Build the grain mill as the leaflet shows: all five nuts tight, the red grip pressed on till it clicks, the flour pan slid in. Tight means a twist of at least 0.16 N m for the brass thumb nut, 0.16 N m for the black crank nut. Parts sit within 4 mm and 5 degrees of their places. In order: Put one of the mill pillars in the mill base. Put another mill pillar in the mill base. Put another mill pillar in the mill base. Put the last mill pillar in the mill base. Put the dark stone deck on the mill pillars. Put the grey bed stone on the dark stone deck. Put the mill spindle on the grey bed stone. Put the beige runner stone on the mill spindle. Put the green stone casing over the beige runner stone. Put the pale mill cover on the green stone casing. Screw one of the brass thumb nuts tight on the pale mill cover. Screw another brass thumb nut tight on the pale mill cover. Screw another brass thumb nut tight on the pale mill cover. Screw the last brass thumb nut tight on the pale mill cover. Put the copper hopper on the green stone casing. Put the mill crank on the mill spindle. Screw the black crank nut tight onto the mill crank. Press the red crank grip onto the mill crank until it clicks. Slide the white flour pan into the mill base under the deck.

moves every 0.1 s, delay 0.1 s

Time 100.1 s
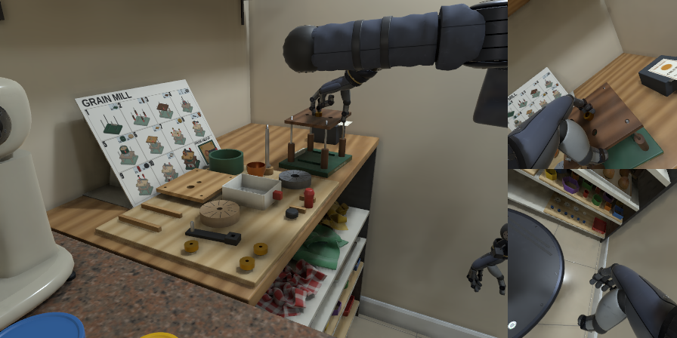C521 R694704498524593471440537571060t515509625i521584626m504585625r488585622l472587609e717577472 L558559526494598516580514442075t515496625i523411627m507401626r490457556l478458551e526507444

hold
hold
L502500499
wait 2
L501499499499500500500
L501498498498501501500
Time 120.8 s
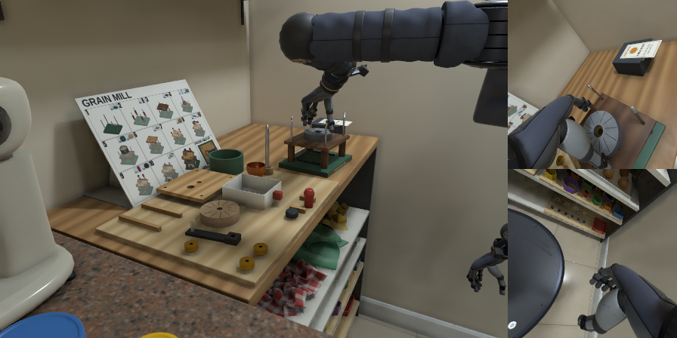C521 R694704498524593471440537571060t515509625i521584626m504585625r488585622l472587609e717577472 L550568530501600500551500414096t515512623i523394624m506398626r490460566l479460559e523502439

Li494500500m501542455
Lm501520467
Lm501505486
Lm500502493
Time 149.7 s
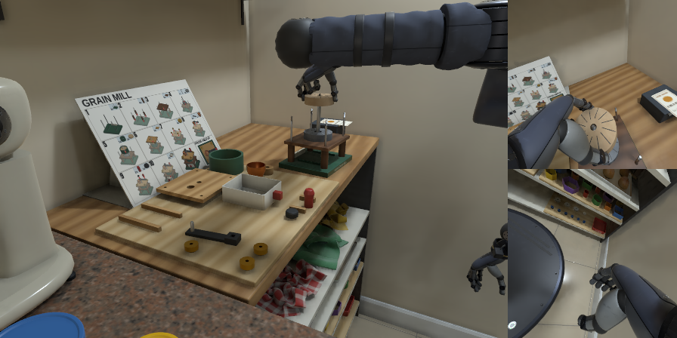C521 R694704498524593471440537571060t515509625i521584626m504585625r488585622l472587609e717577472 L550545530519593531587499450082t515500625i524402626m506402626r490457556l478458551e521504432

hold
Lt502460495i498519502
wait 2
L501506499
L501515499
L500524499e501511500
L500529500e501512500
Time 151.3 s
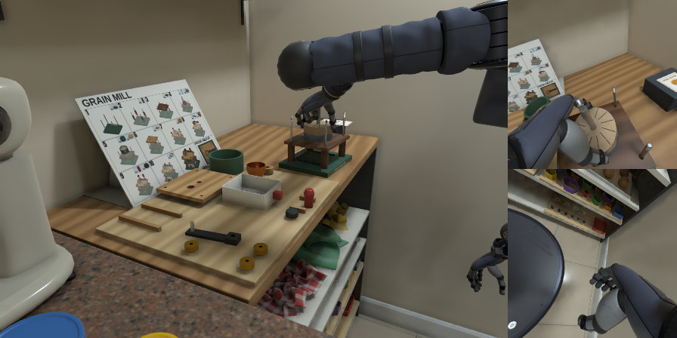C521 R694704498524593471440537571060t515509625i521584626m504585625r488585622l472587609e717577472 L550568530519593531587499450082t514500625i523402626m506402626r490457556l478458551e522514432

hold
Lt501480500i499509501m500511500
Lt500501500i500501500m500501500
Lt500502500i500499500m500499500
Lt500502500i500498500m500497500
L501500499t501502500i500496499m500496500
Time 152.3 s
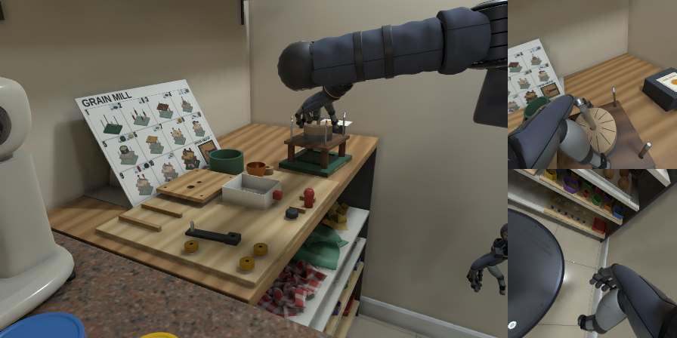C521 R694704498524593471440537571060t515509625i521584626m504585625r488585622l472587609e717577472 L550568530519593531587499450096t515510624i524396625m506395626r490458558l478460552e522514432

Li500499500r500503504l500500502
Lr500502503l500499503
Li500497499r500501503
Lr500500502l500500503
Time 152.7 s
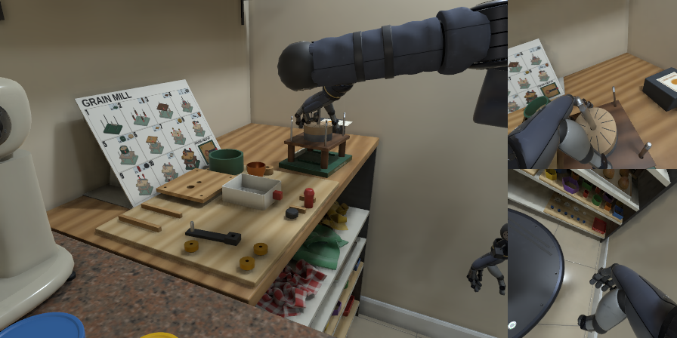C521 R694704498524593471440537571060t515509625i521584626m504585625r488585622l472587609e717577472 L550568529519593531587499450096t515512623i524395625m506394626r490460563l478461556e522514432

hold
Lr500499501
hold
L500494500
L500485500
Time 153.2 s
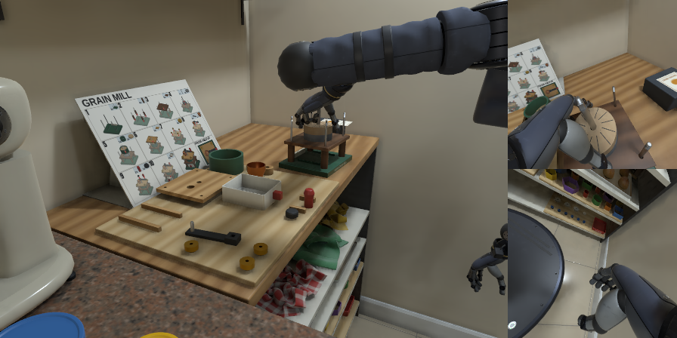C521 R694704498524593471440537571060t515509625i521584626m504585625r488585622l472587609e717577472 L550568529519593531587499450096t515512623i524394624m506394626r490460566l478461559e522514432

L493478496500500501500
L481475489501499503500
L468482483502498504500e492487472
L458499479501499503500e493494465
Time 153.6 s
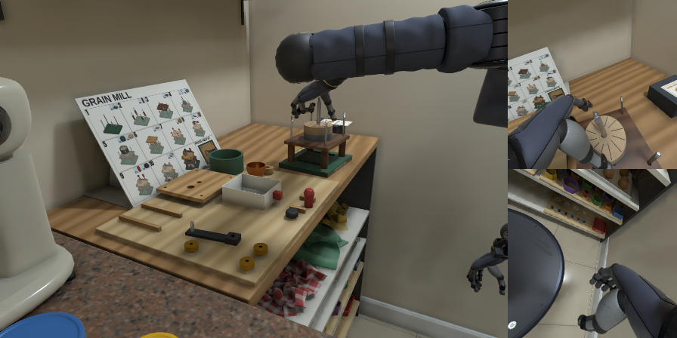C521 R694704498524593471440537571060t515509625i521584626m504585625r488585622l472587609e717577472 L546560528516593532587502451096t515512623i524394624m506394626r490459566l478461559e520511429

L453511479501500502500e495500463
L451515482501500502500
L450514486501501502500
L449513489501502503500
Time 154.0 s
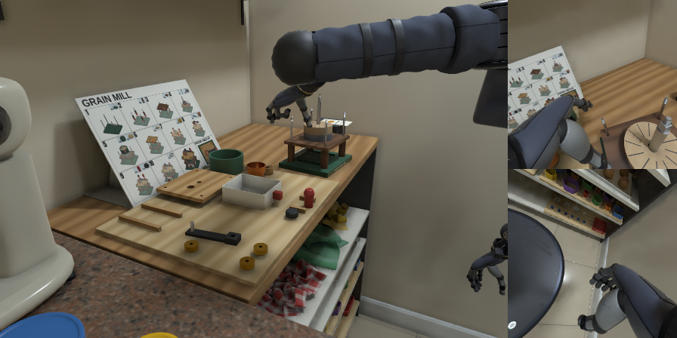C521 R694704498524593471440537571060t515509625i521584626m504585625r488585622l472587609e717577472 L524563518512593534587506452096t515512623i524394624m506394626r490459566l478461559e518509414

L448511490501502503500
L447509491501501502500e500496488
L447504492502499502500
L447498492502497503500
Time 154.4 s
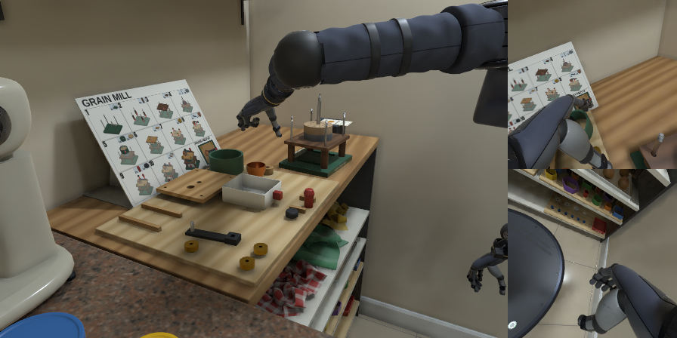C521 R694704498524593471440537571060t515509625i521584626m504585625r488585622l472587609e717577472 L504567515510593535586509449096t515512623i524394624m506394626r490459566l478461559e518510406

L451502493501496503500
L458511495501495503500
L471519497501496503500
L486520498501497503500
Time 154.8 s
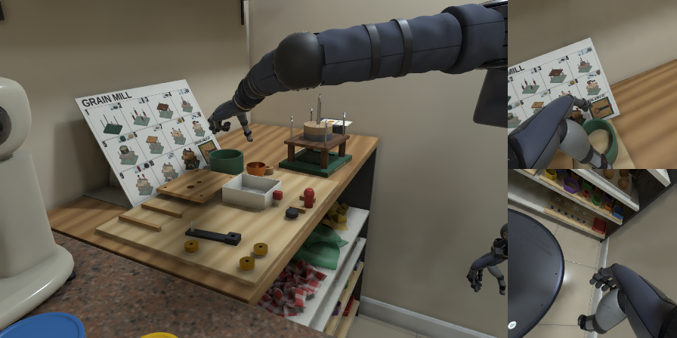C521 R694704498524593471440537571060t515509625i521584626m504585625r488585622l472587609e717577472 L481570511504593537588514455096t515512623i524394624m506394626r490459566l478461559e518510405

L495515499
hold
L501501500
hold
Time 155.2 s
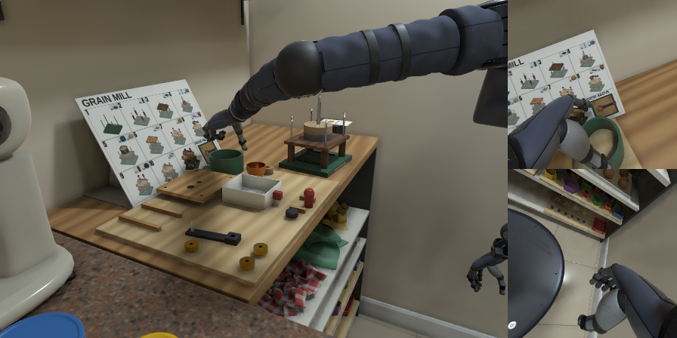C521 R694704498524593471440537571060t515509625i521584626m504585625r488585622l472587609e717577472 L478575511501593538589516457096t515512623i524394624m506394626r490459566l478461559e519514407

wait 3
Lt500503499i500496498m500498499r500500501
Lt499511495i499488493m499491495r499500513l501501507
Lt500518489i498480487m499483489r497476542l500494529
Lt501520486i498479485m498482487r496435546l495461545
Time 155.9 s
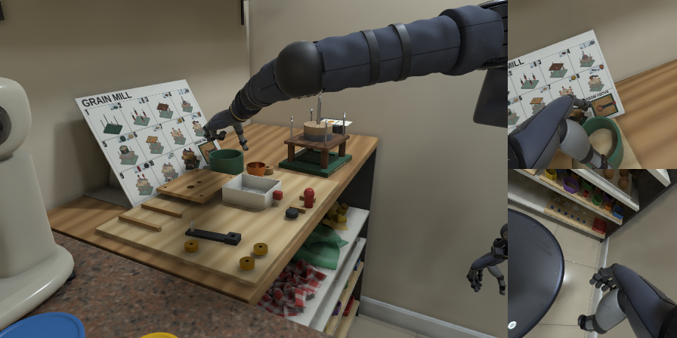C521 R694704498524593471440537571060t515509625i521584626m504585625r488585622l472587609e717577472 L478575511501593538589516457096t515516622i523392623m506392624r490460569l478461561e519514407

Lt501514488r498417526l489422524
Li499493492m499490492r500437501l492424498
Lt497502497
Lt499501499r501486493l499482485
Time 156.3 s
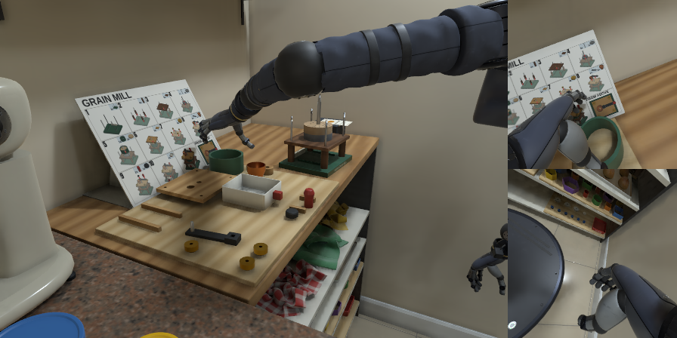C521 R694704498524593471440537571060t515509625i521584626m504585625r488585622l472587609e717577472 L478575511501593538589516457096t516536608i521372609m504373611r487383612l470393599e519514407

L500500500t500497503i500504504m500505504r500499502l502499500
L499503501t501489509i500512510m500512510r500501503l502506506
L499506501t501493506i500501501m500501500r500504503l501503503
L500508502t500487508i500507504m500504501r500505503l501503503
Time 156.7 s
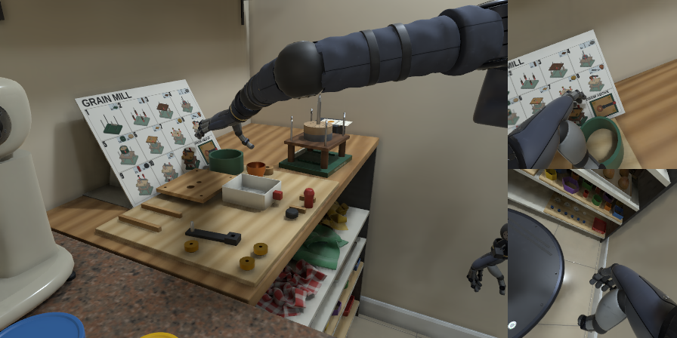C521 R694704498524593471440537571060t515509625i521584626m504585625r488585622l472587609e717577472 L478575511501593538589516457096t515535608i521372609m504372611r488373608l470378588e519514407

L499508502501500500500t500499500i500504503m500504503r500505504l500502502e500501504
L499508502i500504503m500504503l501502503
L499508501t500503498i500503502m500503503l500502502
L500513501t500501500i500502502m500502502
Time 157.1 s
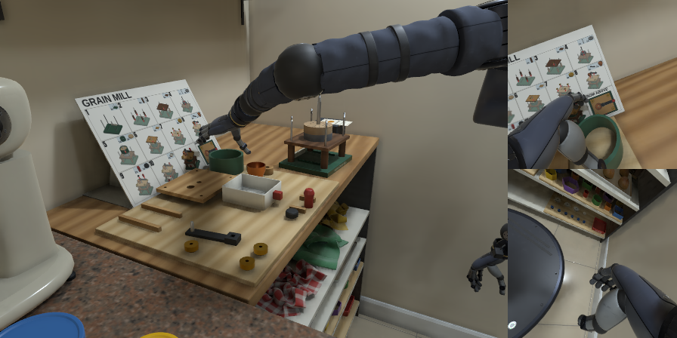C521 R694704498524593471440537571060t515509625i521584626m504585625r488585622l472587609e717577472 L478579512502592538589516457096t515525615i521380615m504379615r488379613l472384593e519515408

L500517500
L500518500t500499501
L500516500t500498501
L500510500t500489504i500506502m500504501
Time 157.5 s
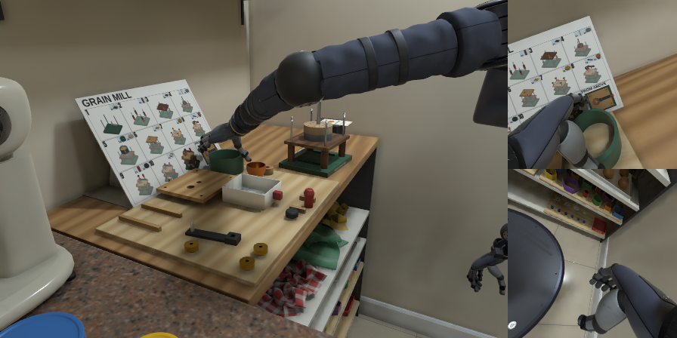C521 R694704498524593471440537571060t515509625i521584626m504585625r488585622l472587609e717577472 L478586512502592538589516457096t515526615i521382617m504381618r488381614l472386595e520518410

L500503500t500499501i500500499m499500500
Lt500501500m500499500
hold
Lt500501500i500501502m500504503r500505503l500504503
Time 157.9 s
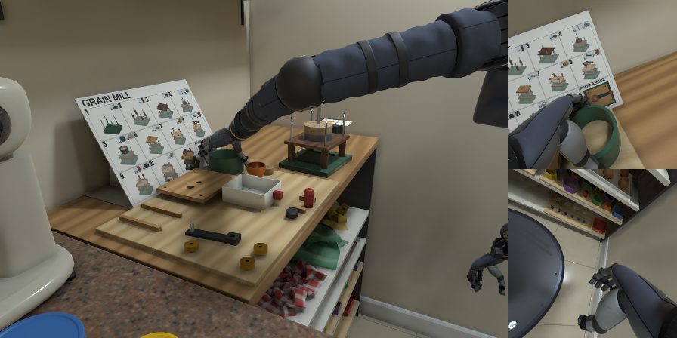C521 R694704498524593471440537571060t515509625i521584626m504585625r488585622l472587609e717577472 L478588512502592538589517457096t515522617i521384617m504382618r488381614l472386595e520520411

Lt500490506i500509507m500513507r500513507l500511508
Lt500488507i500510507l500511508
Li500515506m500513504r500512504l500507505
Li500505502m500499499r500506502l500502501
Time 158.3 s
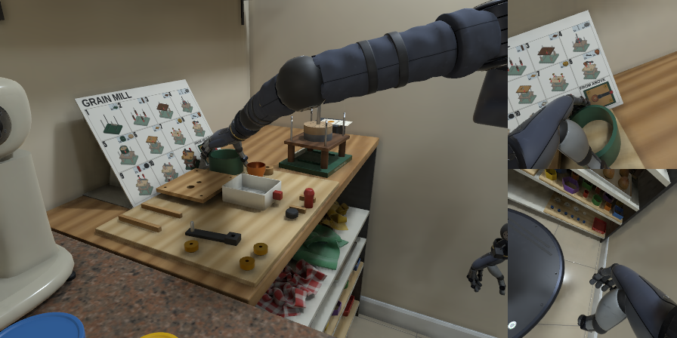C521 R694704498524593471440537571060t515509625i521584626m504585625r488585622l472587609e717577472 L478588512502592538589517457096t515518621i521388622m504392624r488391620l472396602e520520410

Lt500489503i500508502m500500499
Lt500486504i500506502
Lt500486504i499508503m500502501r500502500l500498499
Li499509503m500503501r500503501
Lt500489503i499511504m500505501
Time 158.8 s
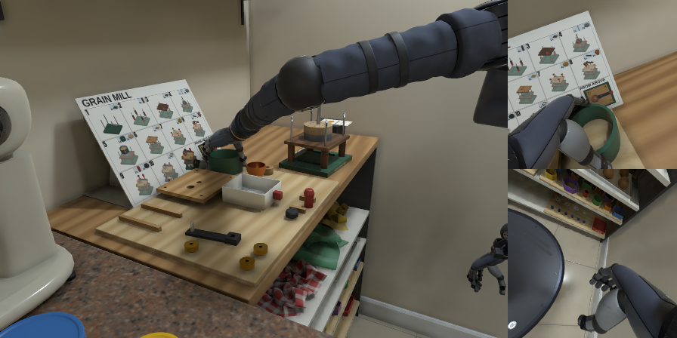C521 R694704498524593471440537571060t515509625i521584626m504585625r488585622l472587609e717577472 L478588512501592538589517457096t515512623i522390622m504392624r488396622l473400605e520520410

hold
Lt500486503i499512504
Lt500485503i499513504
Lt500484504i499514505
Lt500484504i498515505m501506501r501504501
hold
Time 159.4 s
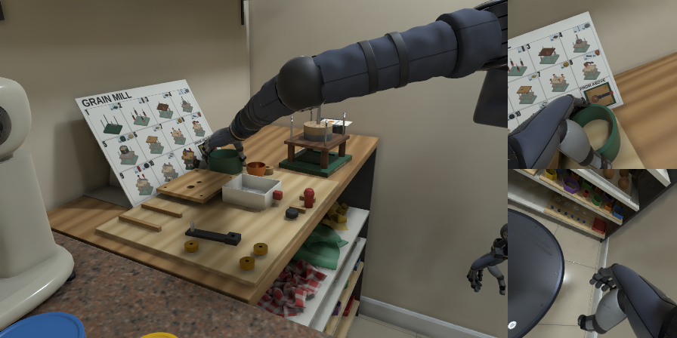C521 R694704498524593471440537571060t515509625i521584626m504585625r488585622l472587609e717577472 L478588512501592539589517457096t515511623i522390623m504392624r487396622l472398604e520520410

L500500500t500481504i498516505
L500497500t500479504i498517505r501503501
L500492500t500477504m500507501
L500484500
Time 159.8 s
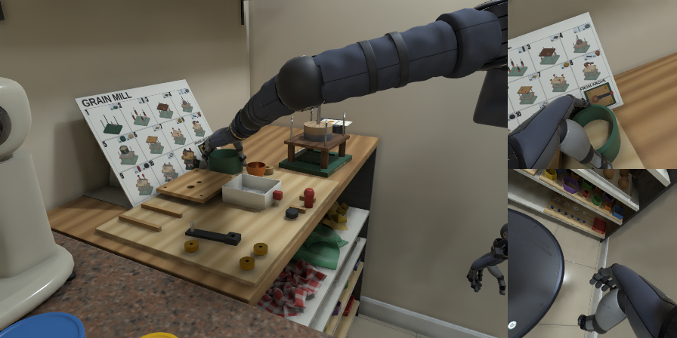C521 R694704498524593471440537571060t515509625i521584626m504585625r488585622l472587609e717577472 L477587512501592539589517457096t515511623i522390623m504392624r487396622l472398604e520520410

L501479499t500479503i498514504m501510501r501505501
L500478500t500473504i499509502m501517502r501507501l500503502
L500482501t500473502i501507500m500510501r500503501l500505503e498487498
L500490501t501482499i501507499m500505500r499500500l500503501e499492499
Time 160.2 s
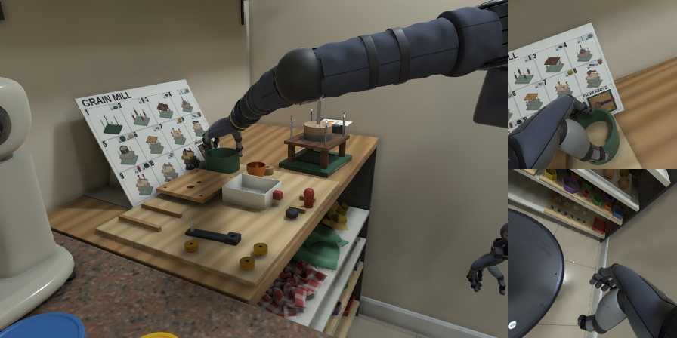C521 R694704498524593471440537571060t515509625i521584626m504585625r488585622l472587609e717577472 L478580512501592539589517457071t515492627i520409628m504402625r488399623l472398604e519516408

L500497500t501492499i501503499e499497501
Lt499527497i501485496m500495499r500501499
Lt499517499i501490499m500510500r500515500l499507502
L500499500t499518498i500495498m500503500r500506499l499502501
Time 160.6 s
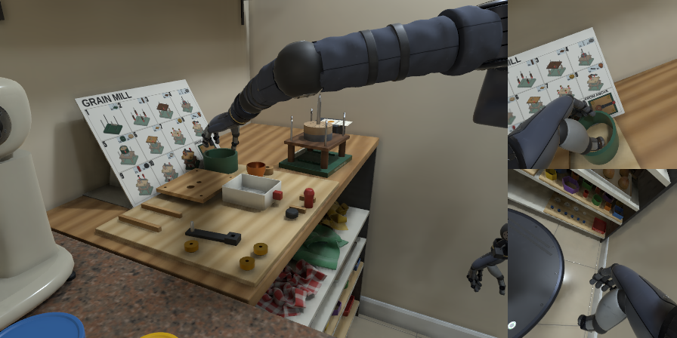C521 R694704498524593471440537571060t515509625i521584626m504585625r488585622l472587609e717577472 L478577512501592538589516457049t516476626i521416628m504407626r487399623l473404607e519514408

L501494500t500511498i500496499m500496500r500498499l499495498
L501486500500501500500r500492499l500493497
L505476500500503501500l500493497
L513466501501504501500
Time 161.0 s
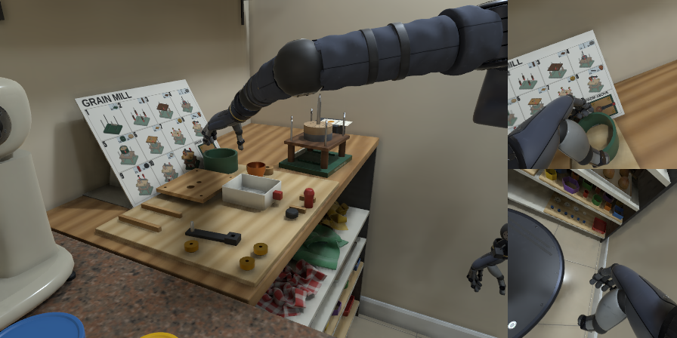C521 R694704498524593471440537571060t515509625i521584626m504585625r488585622l472587609e717577472 L478574512502592538588517456083t515502624i521404626m504404626r487402622l472404607e519513407

L521461501501506501500t500501500
L529462501501508501500
L534465502501509500500
L537467503502509500500e500485491
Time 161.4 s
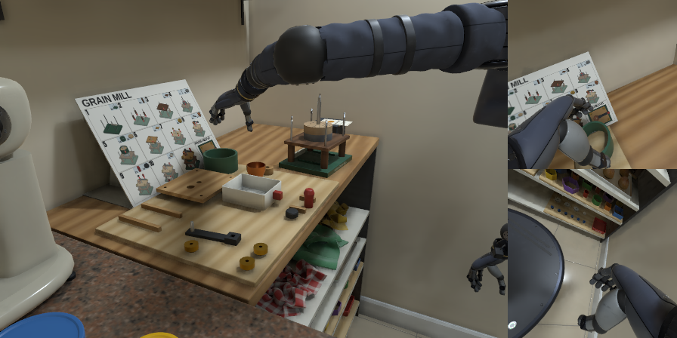C521 R694704498524593471440537571060t515509625i521584626m504585625r488585622l472587609e717577472 L484561513503592539585519450087t515505624i521402625m504402625r487401622l472401605e518507402

L539469504502510501500e500486493
L540470505502511501500
L540471505502511500500
L540472506502511500500
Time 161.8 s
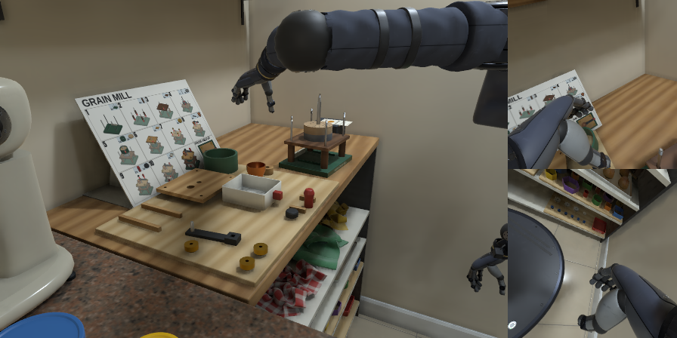C521 R694704498524593471440537571060t515509625i521584626m504585625r488585622l472587609e717577471 L503545514508591541575522438088t515505624i521402625m504402625r487401622l472401605e519502398

L541473508502511500500
L541473510502511500500
L542475511502511501500
L542476513502510501500e499489515
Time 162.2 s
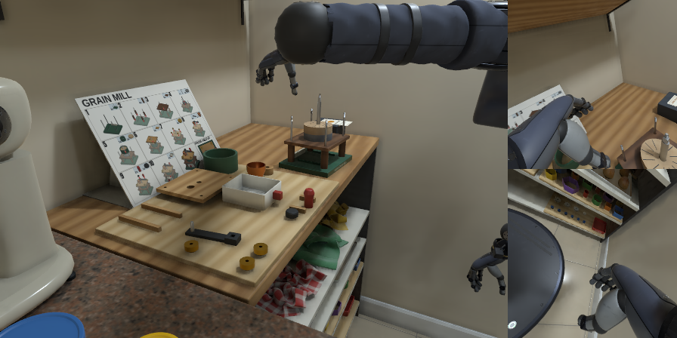C521 R694704498524593471440537571060t515509625i521584626m504585625r488585622l472587609e717577471 L519534517513590542566524429088t515505624i521402625m504402625r487401622l472401605e518499399

L542480516502510500500e499489519
L542483519502510499500
L540491519502509500500
L537500519503508500500
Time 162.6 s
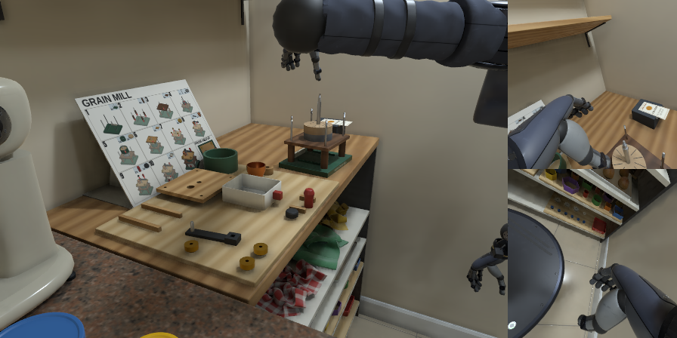C521 R694704498524593472440537571060t515509625i521584626m504585625r488585622l472587609e717577472 L540524524520588542552527419088t515505624i521402625m504402625r487401622l472401605e518495407

L527509514502506500500
L513514507
L503511502501501499500
L500505500
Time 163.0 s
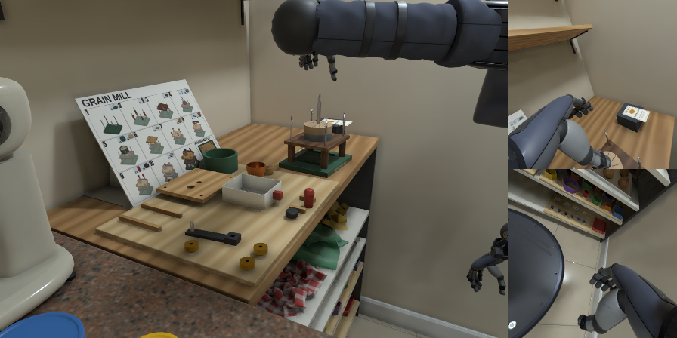C521 R694704498524593471440537571060t515509625i521584626m504585625r488585622l472587609e717577472 L552526531523587543545529416088t515505624i521402625m504402625r487401622l472401605e518497415

L500501500500500500500
L500500500
hold
L499494500500499500500
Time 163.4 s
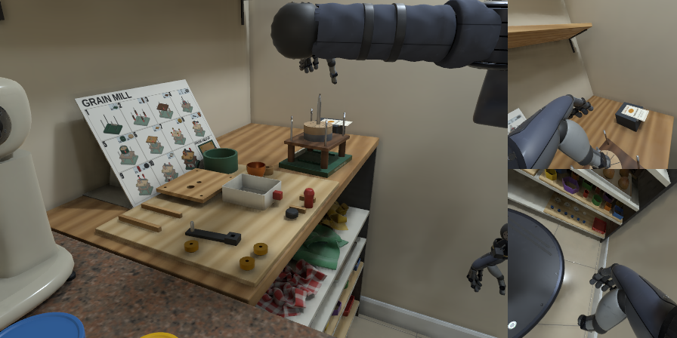C521 R694704498524593471440537571060t515509625i521584626m504585625r488585622l472587609e717577472 L552528531524587543545529416088t515505624i521402625m504402625r487401622l472401605e518498415

L499485499500496500500i500499500e501488502
L496476498499492500500t500503500i500497500m500497500r500497500l500498499
L490472498498487500500t500502500i500498500m500499500r500499500l500499500
L482479497497484500500t500508499i500493499m500492500r500492499l500494497
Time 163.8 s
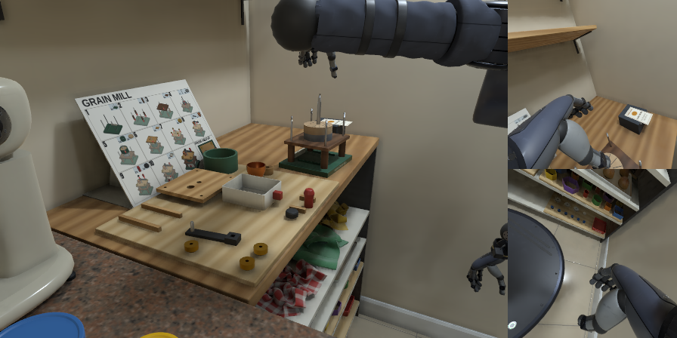C521 R694704498524593471440537571060t515509625i521584626m504585625r488585622l472587609e717577472 L550522530521587544550529418089t515505624i521401625m504401625r487401622l472401605e518494416

L473492495497484500500t500502500i500496499m500498500r500496500l500497499
L465506494497483500500t500506498i500493497m500492498r500492498l500494496
L460518493497483500500t500507497i500494497m500494498
L459523492497483499500t500508496i500493497m500491497r500492497l500496497e499506495
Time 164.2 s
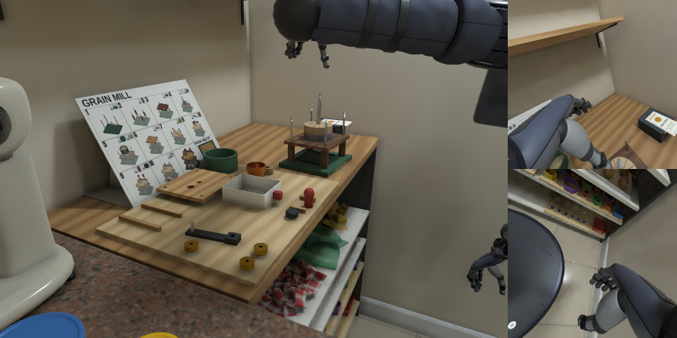C521 R694704498524593471440537571060t515509625i521584626m504585625r488585622l472587609e717577472 L539518528511589544569525432096t515511624i521395624m504396625r487394621l472397603e518491416

L460524493497483499500t500508496i500494497l500497498e499506497
L461525493497483499500t500506496i500494496m500493496r500493496l499491494e499509499
L461526493497483499500e499510500
L461526493498483499500t502502498e500509504
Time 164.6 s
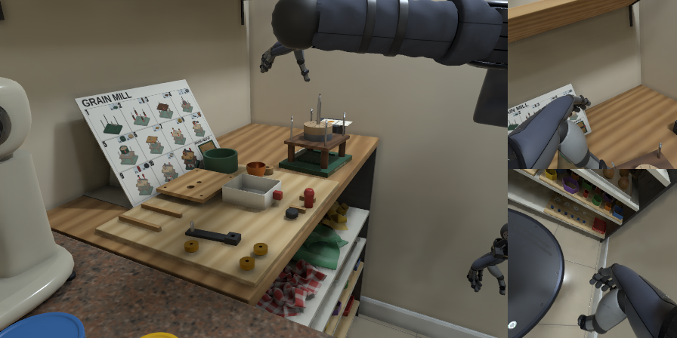C521 R694704498524593471440537571060t515509625i521584626m504585625r488585622l472587609e717577472 L521528525501591542584521451096t515520619i521387620m504387622r487386618l473395602e518495415

L461526493498483499500t500501499l500496497e500508505
L462526493498483499500t500501500e500509506
L463526493498482499500t500501500l500499499e501509509
L463527493498482499500t499500500e500508511
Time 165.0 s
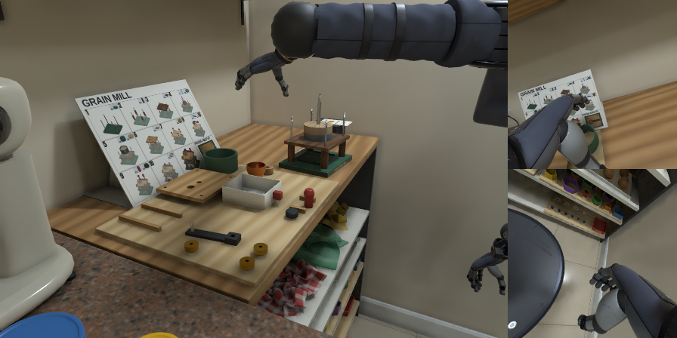C521 R694704498524593471440537571060t515509625i521584626m504585625r488585622l472587609e717577472 L504540522493592538595518473096t515522617i521384618m504383620r487383616l472387596e518499416

L464527492498483498500
L465527492498483498500t499500500
L466529491499483498500
L469531492499483498500
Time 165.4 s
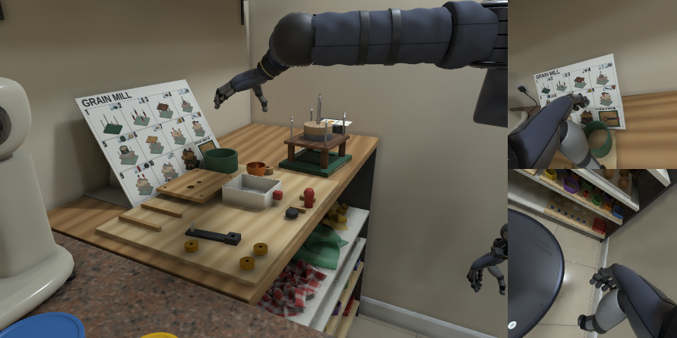C521 R694704498524593471440537571060t515509625i521584626m504585625r488585622l472587609e717577472 L488552518487594532599515498096t515522617i521384618m504383620r487383616l472387595e519503421

L472533493499482498500
L478537495499483499500
L485541496499484499500e508518522
L491536498499487499500e508514522
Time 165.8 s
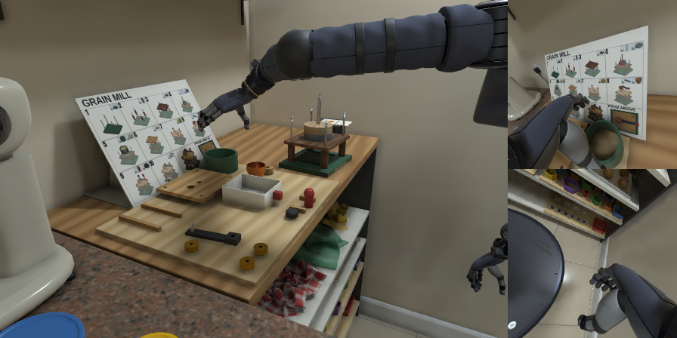C521 R694704498524593471440537571060t515509625i521584626m504585625r488585622l472587609e717577472 L475567515482595527596511524096t515522617i521384618m504383620r487383616l472387595e520510429

L496526499500491499500
L499514500500495499500
L500505499
L501500500
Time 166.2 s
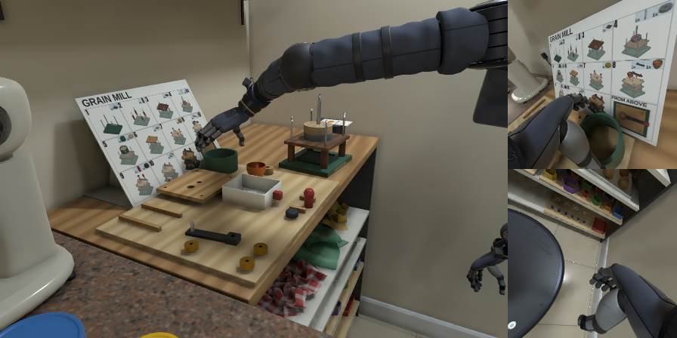C521 R694704498524593471440537571060t515509625i521584626m504585625r488585622l472587609e717577472 L472579514480595523592510538096t515522617i521384618m504383620r487383616l472387595e523515436

hold
hold
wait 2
L500500501
hold
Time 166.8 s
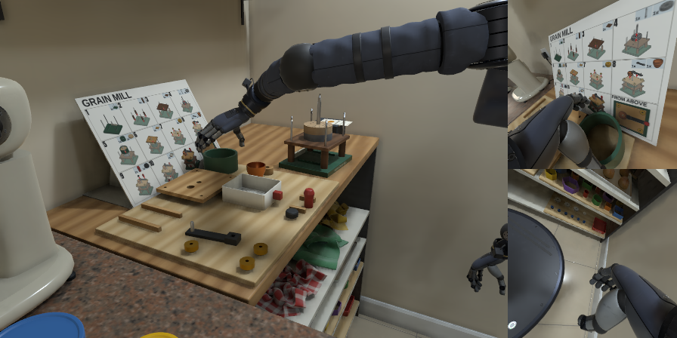C521 R694704498524593471440537571060t515509625i521584626m504585625r488585622l472587609e717577472 L473579514480595523592510538096t515522617i521384618m504383620r487383616l472387595e523515436

hold
hold
L498506500
L497512500
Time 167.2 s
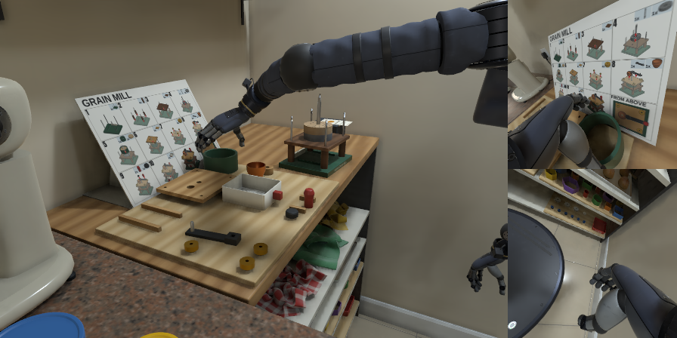C521 R694704498524593471440537571060t515509625i521584626m504585625r488585622l472587609e717577472 L473579514480595523592510538096t515522617i521384618m504383620r487383616l472387595e523515436

L498516501500500501500
L499518501
L500516501
L501513500
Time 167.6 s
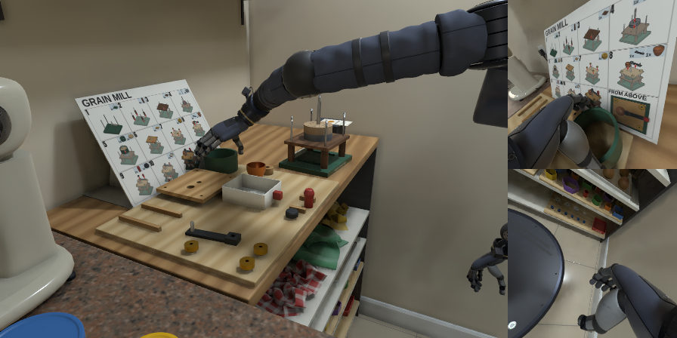C521 R694704498524593471440537571060t515509625i521584626m504585625r488585622l472587609e717577472 L472586515480595523592510538096t515522617i521384618m504383620r487383616l472387595e525519438

L500507499
hold
hold
hold
